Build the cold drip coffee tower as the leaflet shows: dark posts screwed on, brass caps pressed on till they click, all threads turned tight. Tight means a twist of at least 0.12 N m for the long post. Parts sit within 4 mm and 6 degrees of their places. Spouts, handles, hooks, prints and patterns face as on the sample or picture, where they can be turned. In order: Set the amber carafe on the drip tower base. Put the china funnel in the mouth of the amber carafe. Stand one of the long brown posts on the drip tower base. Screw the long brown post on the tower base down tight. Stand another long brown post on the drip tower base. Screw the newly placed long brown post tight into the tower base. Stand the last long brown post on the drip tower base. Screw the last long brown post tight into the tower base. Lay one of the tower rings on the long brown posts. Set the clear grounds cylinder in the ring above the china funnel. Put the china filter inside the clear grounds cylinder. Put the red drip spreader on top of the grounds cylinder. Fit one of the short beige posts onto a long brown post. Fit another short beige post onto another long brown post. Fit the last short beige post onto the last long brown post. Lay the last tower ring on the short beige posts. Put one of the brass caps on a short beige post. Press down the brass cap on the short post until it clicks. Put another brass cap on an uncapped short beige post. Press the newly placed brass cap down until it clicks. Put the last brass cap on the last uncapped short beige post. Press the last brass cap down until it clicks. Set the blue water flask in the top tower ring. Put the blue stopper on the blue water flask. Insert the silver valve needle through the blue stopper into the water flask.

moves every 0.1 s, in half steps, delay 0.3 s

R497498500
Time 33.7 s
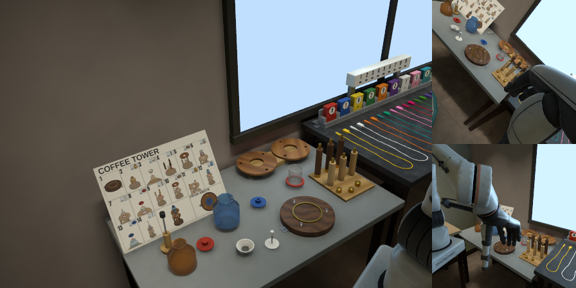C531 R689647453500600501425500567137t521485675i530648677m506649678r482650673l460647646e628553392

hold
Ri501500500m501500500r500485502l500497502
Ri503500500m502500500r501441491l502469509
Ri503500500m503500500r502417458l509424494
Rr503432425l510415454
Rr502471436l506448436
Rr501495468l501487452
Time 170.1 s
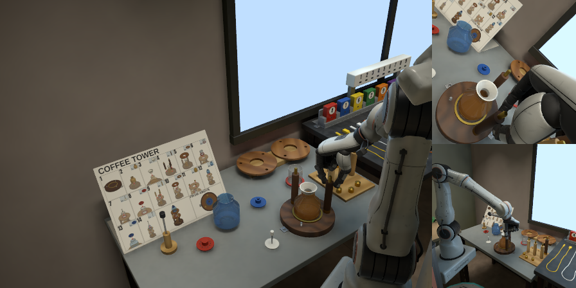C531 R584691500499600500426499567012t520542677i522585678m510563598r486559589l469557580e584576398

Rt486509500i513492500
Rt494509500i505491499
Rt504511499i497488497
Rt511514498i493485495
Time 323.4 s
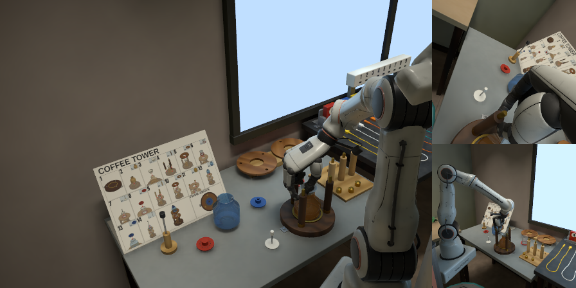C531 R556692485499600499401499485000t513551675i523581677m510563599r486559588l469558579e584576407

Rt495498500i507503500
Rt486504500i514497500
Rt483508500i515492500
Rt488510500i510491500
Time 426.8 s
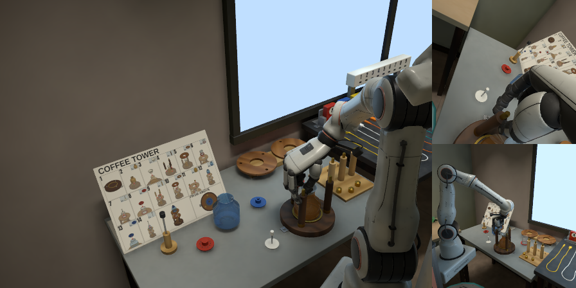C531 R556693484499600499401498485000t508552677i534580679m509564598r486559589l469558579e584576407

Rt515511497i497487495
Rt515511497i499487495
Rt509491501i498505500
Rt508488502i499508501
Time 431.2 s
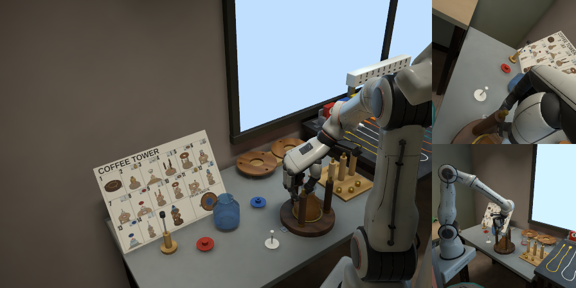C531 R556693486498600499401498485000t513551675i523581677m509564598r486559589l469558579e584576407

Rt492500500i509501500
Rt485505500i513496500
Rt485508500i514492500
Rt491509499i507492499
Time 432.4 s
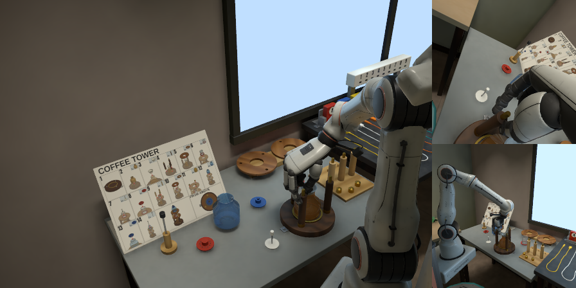C531 R557693484499600499401498485000t507552676i536579679m509564598r486559589l469558579e584576407

Rt516510497i493487494
Rt516510496i495487494
Rt516511497i497486495
Ri499487495
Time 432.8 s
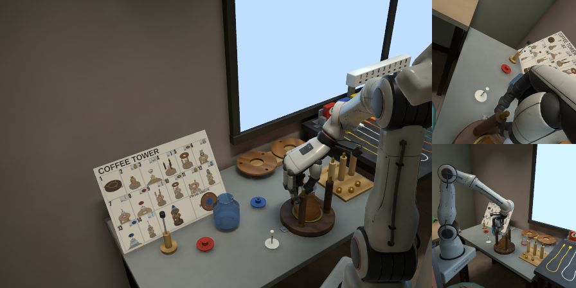C531 R556693485498600499401498485000t510551676i530581678m509564598r486559589l469558579e584576407

Rt510492502i498504500
Rt508489502i499508501
Rt507490502i501507501
Rt497497500i506503500
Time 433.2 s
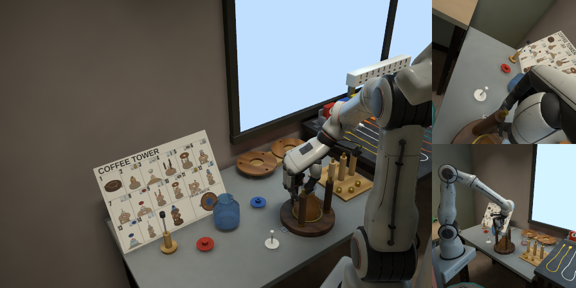C531 R556693485498600499401498485000t513551675i523580677m509564598r486559589l469558579e584576407

Rt488502500i511498500
Rt484507500i514494500
Rt488509500i510492500
Rt497510500i503491499
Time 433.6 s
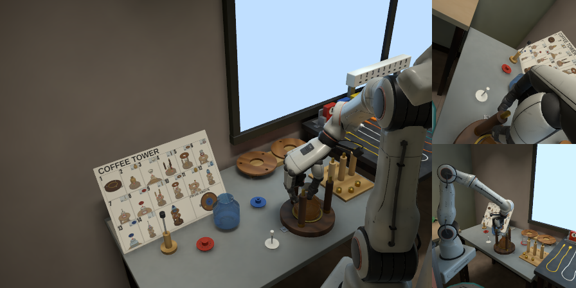C531 R557693484499600499401499486014t517540677i527588678m509564598r486559589l469558579e585576407

Rt507512499i496487497
Rt512514498i493484495
Rt513508499i493488496
Rt513507499
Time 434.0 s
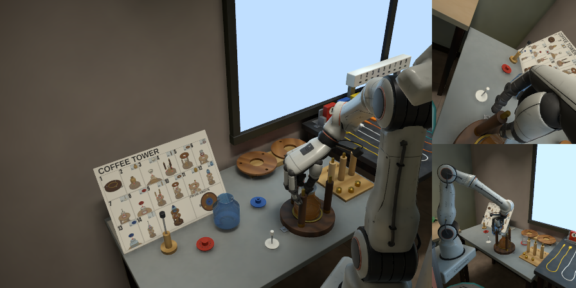C531 R557693484499600499401499486000t504551677i539579678m509564598r486559589l469558579e585576407

Rt514508498
Rt514508498i494488495
Rt515509497i494488494
Rt516509497i493488494
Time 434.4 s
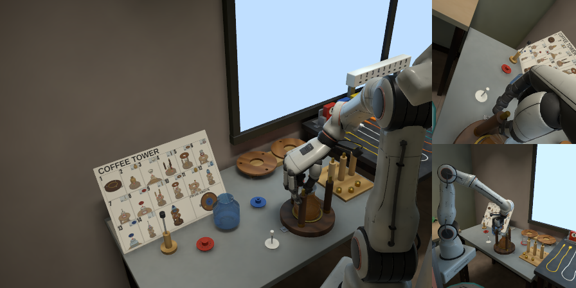C531 R556693484499600499401498485000t507552677i535579679m509564598r486559589l469558579e584576407

Rt516510497i494487494
Rt516510497
Rt515510497i498487495
Rt510493501i498503500
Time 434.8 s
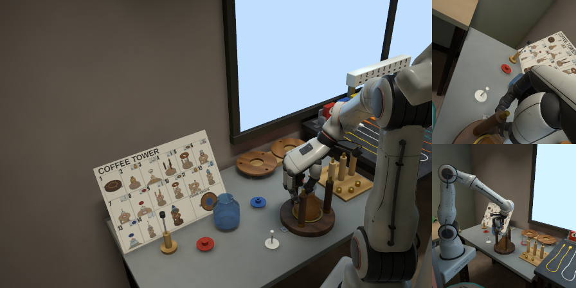C531 R556693485498600499401498485000t510551675i528581678m509564598r486559589l469558579e584576407

Rt509489502i499507501
Rt508489502i500508501
Rt499496500i503504500
Rt490501500i509500500
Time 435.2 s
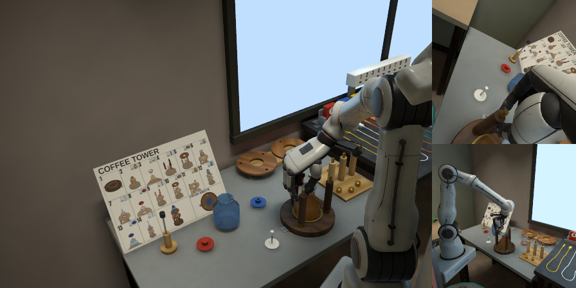C531 R556693485499600499401499485006t515547676i523583678m509564598r486559589l469558579e585576408

Rt485506500i514495500
Rt486509500i513492500
Rt494509500i507491499
Rt503511499i498489497
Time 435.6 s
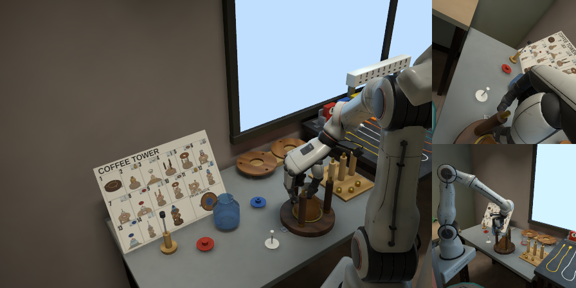C531 R557693484499600499401499486014t513541677i530587678m509564598r486559589l469558579e585576407

Rt511514498i493486496
Rt511513498i492485495
Rt513507499i494488496
Ri494489496
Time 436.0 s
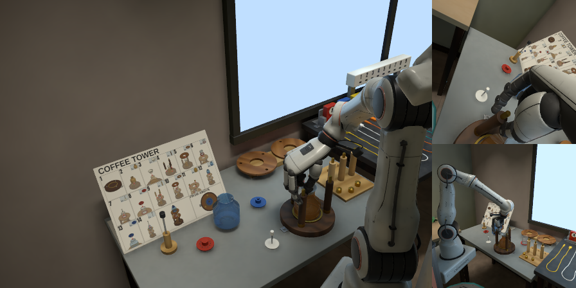C531 R557693484499600499401499486000t506552677i538578678m509564598r486559589l469558579e585576407

Rt514508498i494489495
Rt515509497i494488494
Rt516509497i494488494
Rt516510497i494487494
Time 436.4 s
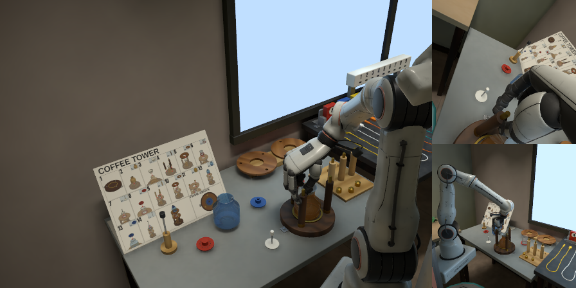C531 R556693484499600499401498485000t508551677i535579679m509564598r486559589l469558579e584576407

Rt516510497i495487495
Rt516511497i497486495
Ri499487496
Rt509491502i498505501
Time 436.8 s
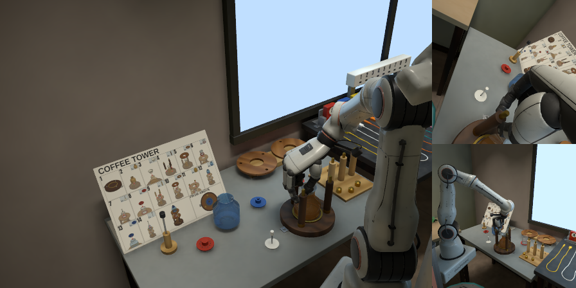C531 R556693485498600499401498485000t511551675i527581678m509564598r486559589l469558579e584576407

Rt508488502i499508501
Rt505490501i501507500
Rt495498500i507502500
Rt487504500i513497500
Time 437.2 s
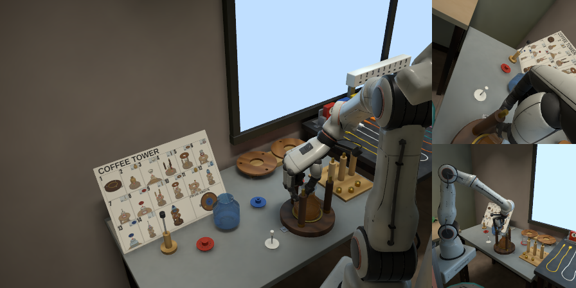C531 R557693485499600499401498485007t516546676i522583678m509564598r486559589l469558579e584576407

Rt485508500i515493500
Rt490509500i510492500
Rt499510499i501491498
Rt508513499i494487497
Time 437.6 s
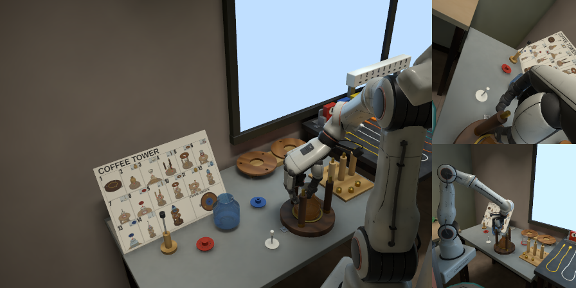C531 R557693484499600499401499486011t510542677i533585678m509564598r486559589l469558579e585576407

Rt512514498i492485495
Rt513508499i494488496
Rt513508499i494489496
Rt514508498i494489495
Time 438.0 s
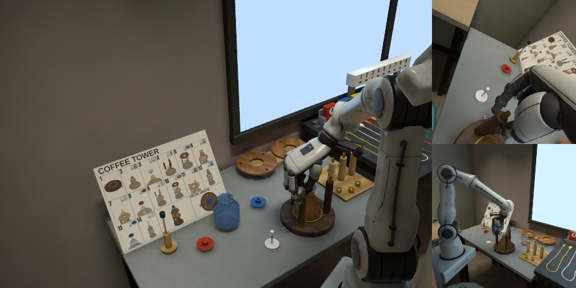C531 R557693484499600499401498486000t506553677i538578678m509564598r486559589l469558579e585576407

Rt514508498i493488495
Rt515509497i493488494
Rt516510497i494487494
Rt516510496i495487494
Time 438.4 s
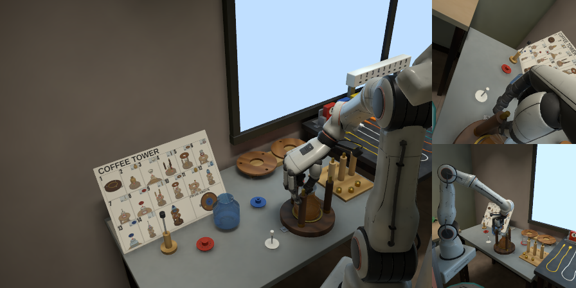C531 R556693484499600499401498485000t508552676i534580679m509564598r486559589l469558579e584576407

Rt516511497
Ri498487495
Rt510492502i498504501
Rt509489502i499507501
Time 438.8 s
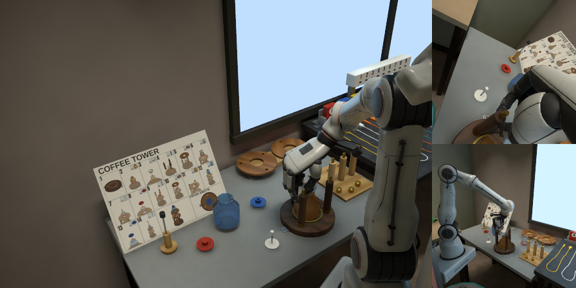C531 R556693485498600499401498485000t512551675i525581678m509564598r486559589l469558579e584576407

Rt507490501i500507500
Rt498497500i505503500
Rt489502500i511499500
Rt484506500i514495500
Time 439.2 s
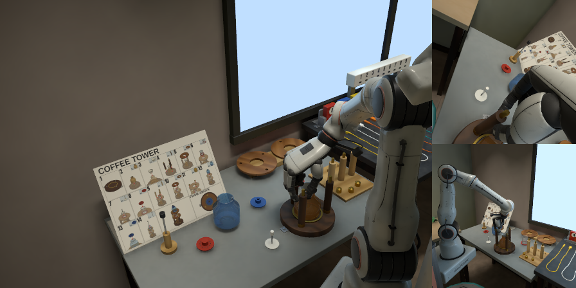C531 R557693485499600499401498485012t520542677i523586678m509564598r486559589l469558579e585576407

Rt486508500i512492500
Rt495509499i504491499
Rt506512499i497488497
Rt512515498i493485495
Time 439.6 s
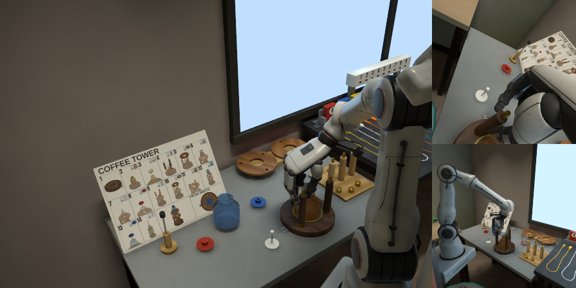C531 R557693484499600499401499486009t507544677i536584678m509564598r486559589l469558579e585576407

Rt513509500i493488497
Rt513508499i494488496
Ri493489496
Rt513508498i494488495
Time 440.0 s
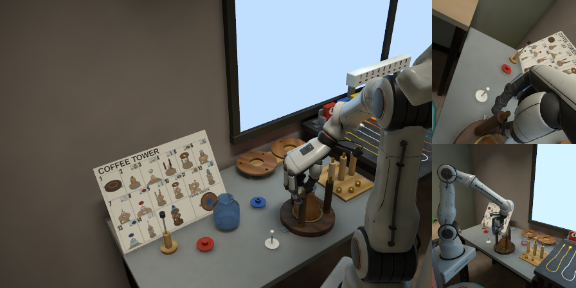C531 R557693484499600499401499486000t507552676i538578678m509564598r486559589l469558579e584576407

Rt514508497i493488494
Rt515509497i494487494
Rt516510497i494487494
Rt516511497i496487495
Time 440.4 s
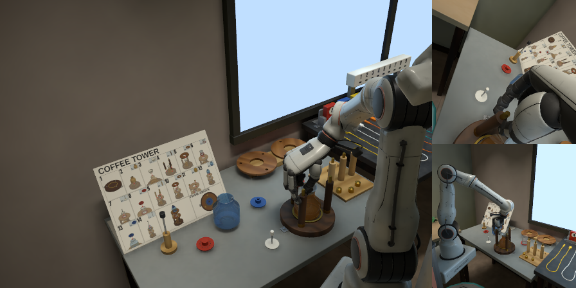C531 R556693484499600499401498485000t509552676i533580679m509564598r486559589l469558579e584576407

Ri497486495
R504498493t510493501i497503500
Rt509490501i498506500
Rt508489501i500507500
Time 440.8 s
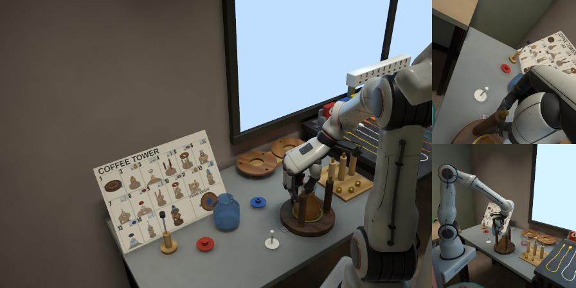C531 R556693485498600499401498485000t512551675i525581678m509564598r486559589l469558579e584576407

Rt500496500i502504500
Rt492500500i509501500
Rt486505500i514496500
Rt485509500i514492500
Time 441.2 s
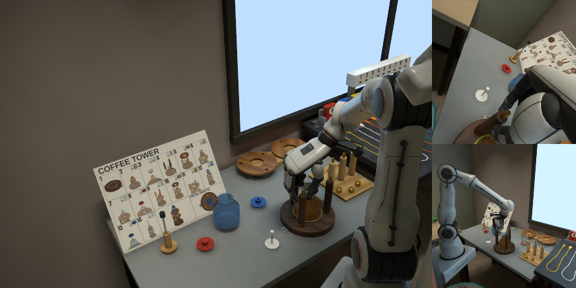C531 R557693484499600499401498485014t521540676i523587678m509564599r486559589l469558579e585576407

Rt491509500i507492500
Rt501511500i499490499
Rt510513499i494486496
Rt512514498i492484495
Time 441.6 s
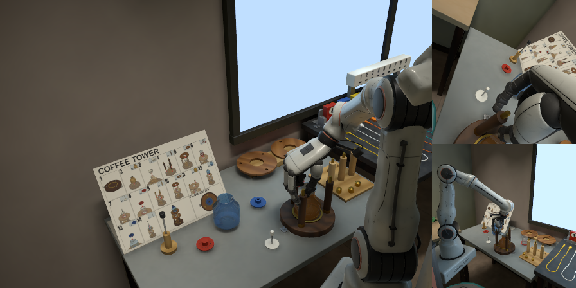C531 R557693484499600499401499486006t504546677i539582678m509564598r486559589l469558579e585576407

Rt513508499i494488496
Rt513507499i494488495
Rt514508498i494488494
Rt514508497i493488494
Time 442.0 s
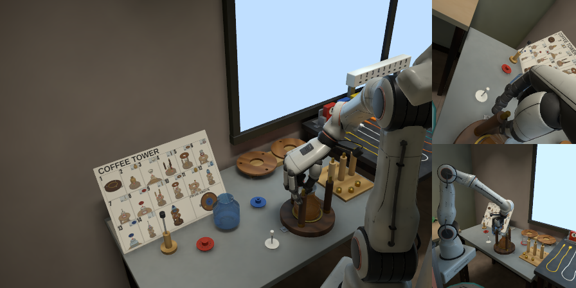C531 R557693484499600499401498486000t506553677i537578679m509564598r486559589l469558579e584576407

Rt515509497i493488494
Rt516509497i494487494
Rt516510497i495487495
Rt516510497
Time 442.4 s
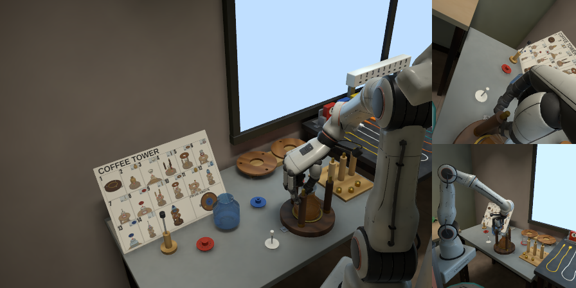C531 R556693485498600499401498485000t509552676i532580678m509564598r486559589l469558579e584576407

Ri498487495
Rt509491502i498504501
Rt508488502i499508501
Rt507489502i501508501
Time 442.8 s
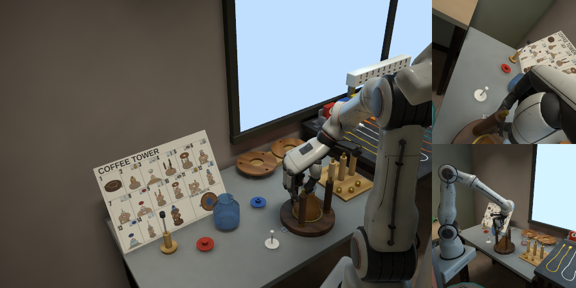C531 R556693485498600499401498485000t512552675i524581678m509564598r486559589l469558579e584576408

Rt497497500i506503500
Rt488503500i512498500
Rt484507500i514493500
Rt488509500i510491500
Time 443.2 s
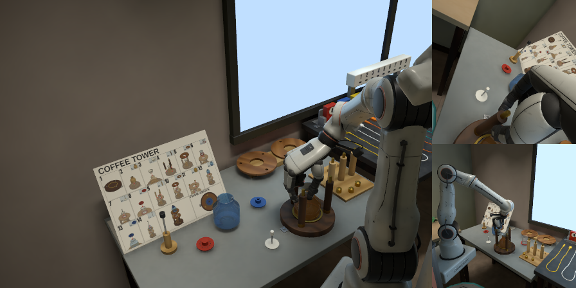C531 R557693484499600499401498485015t520540677i524588678m509564599r486559589l469558579e585576407

Rt498510500i503491499
Rt507513499i496488497
Rt512514498i492485495
Rt513508499i493488496
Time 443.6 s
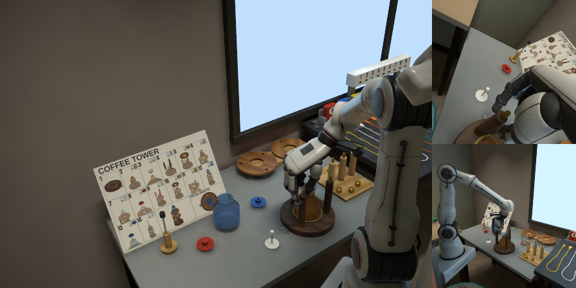C531 R557693484499600499401499486003t503548677i539580679m509564598r486559589l469558579e585576407

Rt513507499
Rt514508499i495488495
Rt514508498i494488494
Rt514509497i493488494
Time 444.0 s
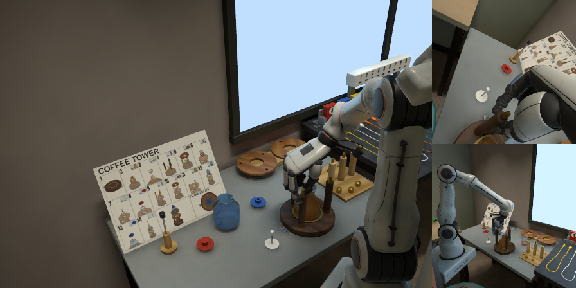C531 R557693484499600499401498486000t507552677i536579679m509564598r486559589l469558579e584576407

Rt515509497i493487494
Rt516510496i495487494
Rt516510497i496487495
Rt515511497
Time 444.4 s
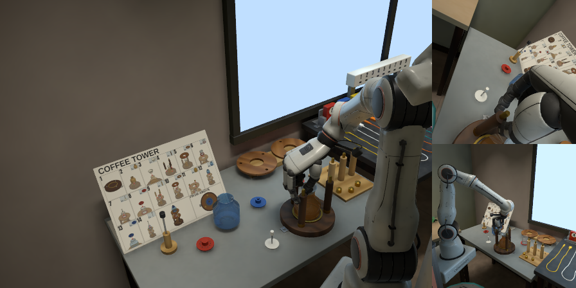C531 R556693485498600499401498485000t509551676i530581678m509564598r486559589l469558579e584576407

Rt510493502i497503501
Rt509489502i499507501
Rt508489501i500507500
Rt500496500i504504500
